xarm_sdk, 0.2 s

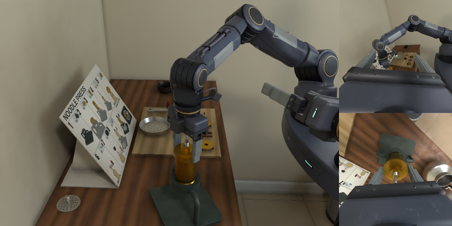R 559 78 210, 0 -1 -100, -50 87 -1, 68. L 391 256 458, 27 -96 -7, -92 -24 -31, 110. Base. Camera 689 776 731, -11 -86 -50, -99 12 0
right.set_servo_cartesian([558.8, 78.4, 210.5, -179.5, -0.1, -150.1])
right.set_gripper_position(523)
left.set_servo_cartesian([390.6, 256.5, 457.9, -102.6, -71.5, -152.1])
left.set_gripper_position(850)
base.move(0.0, 0.0, 0.0)

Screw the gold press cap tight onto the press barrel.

right.set_servo_cartesian([559.0, 78.4, 210.7, -179.7, 0.2, -161.0])
right.set_gripper_position(446)
left.set_servo_cartesian([390.7, 256.5, 457.9, -102.6, -71.5, -152.1])
base.move(0.1, 0.1, 0.0)
